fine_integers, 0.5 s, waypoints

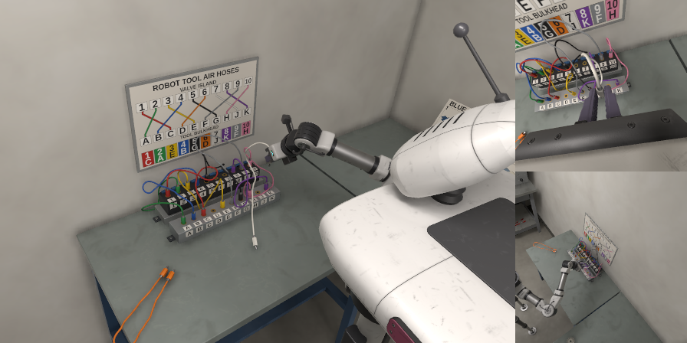R 807 -63 252, 67 7 -73, 11 -99 0, 14. Base. Camera -142 542 1025, 69 -41 -60, -47 -88 6
80659,-6285,25238,-28860,-1584,-11295,1398,0,0,0

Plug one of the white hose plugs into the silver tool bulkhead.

86975,-6761,14089,-28147,-1878,-12832,0,12,-1,-1
